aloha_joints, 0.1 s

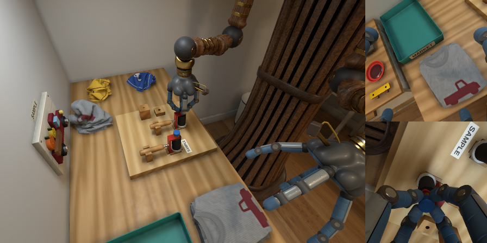R joints 104 8 -118 109 7 -105 48, 501 -184 142, 0 0 -100, 85 -52 0, 21, tips 0 -20 179, 21 -1 178, 0 21 178, -20 0 178. L joints 26 -7 0 120 32 -84 65, 603 326 276, 62 -29 -73, -16 -96 24, 195, tips 0 110 179, 110 0 179, 0 -110 179, -110 0 179. Torso joints 607. Base. Camera 923 337 699, -46 -56 -69, -79 61 3
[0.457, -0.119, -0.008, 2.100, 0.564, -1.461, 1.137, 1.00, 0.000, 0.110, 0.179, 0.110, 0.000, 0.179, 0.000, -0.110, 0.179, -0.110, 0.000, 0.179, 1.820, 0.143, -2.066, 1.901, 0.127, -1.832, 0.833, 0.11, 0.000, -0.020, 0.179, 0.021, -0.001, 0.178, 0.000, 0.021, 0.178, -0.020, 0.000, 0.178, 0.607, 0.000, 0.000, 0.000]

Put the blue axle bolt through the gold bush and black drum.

[0.456, -0.119, -0.008, 2.100, 0.564, -1.461, 1.137, 1.00, 0.000, 0.110, 0.179, 0.110, 0.000, 0.179, 0.000, -0.110, 0.179, -0.110, 0.000, 0.179, 1.846, 0.143, -2.086, 1.900, 0.130, -1.822, 1.186, 0.03, 0.000, -0.006, 0.172, 0.003, 0.000, 0.168, -0.001, 0.001, 0.167, 0.000, 0.000, 0.167, 0.607, 0.000, 0.000, 0.000]
